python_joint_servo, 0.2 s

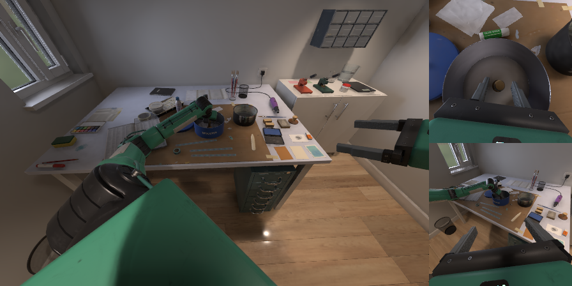R joints 60 30 -35 113 -89 70 -18, 553 -14 362, 15 89 -42, 99 -12 10, 110. L joints 29 57 -19 89 39 -77 -139, 659 598 63, 47 28 -84, 53 -85 1, 50. Torso joints 552. Camera 116 57 595, 54 49 -69, 67 -74 0
right.servo_j([1.056, 0.516, -0.614, 1.971, -1.554, 1.228, -0.322])
right.gripper.move(0.110)
left.servo_j([0.509, 0.987, -0.330, 1.549, 0.673, -1.339, -2.418])
left.gripper.move(0.050)
torso.move(0.552)

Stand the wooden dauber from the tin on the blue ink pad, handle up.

left.servo_j([0.509, 0.989, -0.329, 1.548, 0.676, -1.339, -2.420])
left.gripper.move(0.021)
